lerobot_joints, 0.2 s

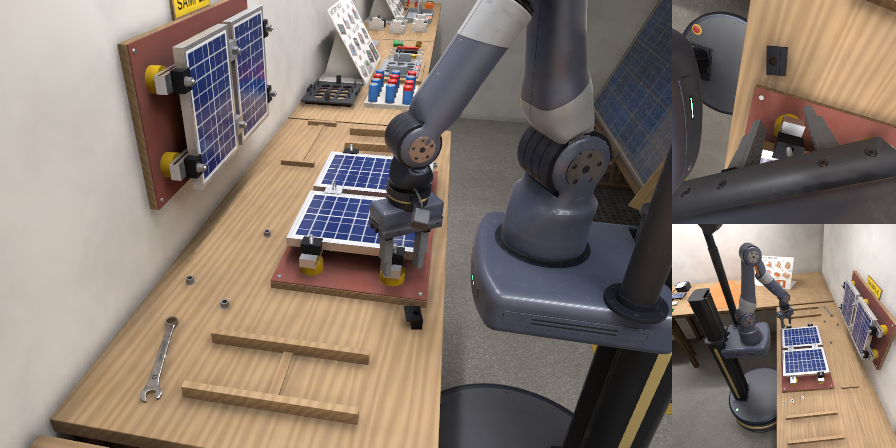R joints -27 22 125 0 33 82, 300 123 76, 0 1 -100, 82 57 0, 50. Torso joints 533. Base. Camera 258 873 604, 17 -84 -52, -98 -21 1
{"j1.pos": -26.8, "j2.pos": 21.9, "j3.pos": 124.7, "j4.pos": 0.5, "j5.pos": 33.1, "j6.pos": 81.8, "grip.pos": 46, "t1.pos": 532.5, "forward.pos": 0.0, "left.pos": 0.0, "turn_left.pos": 0.0}

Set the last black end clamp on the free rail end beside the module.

{"j1.pos": -30.3, "j2.pos": 22.3, "j3.pos": 124.9, "j4.pos": 0.5, "j5.pos": 32.7, "j6.pos": 67.8, "grip.pos": 46, "t1.pos": 532.5, "forward.pos": -0.1, "left.pos": 0.0, "turn_left.pos": 0.0}
